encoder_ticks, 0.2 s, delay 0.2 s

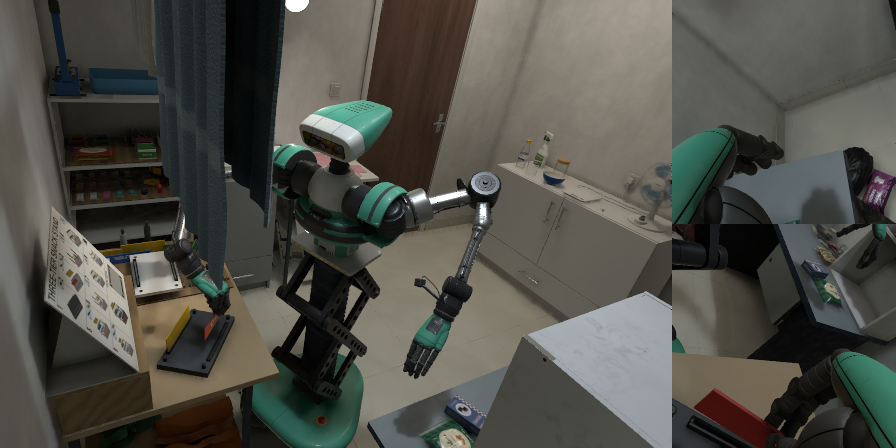R joints 89 39 -106 86 132 -61 -93, 441 -68 118, 3 11 -99, -50 86 8, 0, tips 15 39 124, 23 52 125, 6 53 125, -10 43 56, -22 41 51. L joints 64 147 -100 135 109 -22 -29, 171 482 151, -5 0 -100, -100 -1 5, 96, tips 15 12 123, 21 -106 124, 4 -106 125, -13 -107 122, -28 -104 102. Torso joints 314. Base. Camera 1067 786 1014, -71 -52 -47, -64 76 13
3063,2492,845,3029,3555,1355,995,0,15,39,124,23,52,125,6,53,125,-10,43,56,-22,41,51,2778,3719,906,3588,3292,1801,1713,96,15,12,123,21,-106,124,4,-106,125,-13,-107,122,-28,-104,102,314,0,0,2048

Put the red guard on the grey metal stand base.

3011,2413,849,2933,3554,1341,932,0,16,51,120,22,46,122,5,48,122,-10,43,55,-21,41,51,2778,3721,905,3589,3292,1801,1713,96,15,12,123,21,-106,124,4,-106,125,-13,-107,122,-28,-104,102,314,0,0,2048
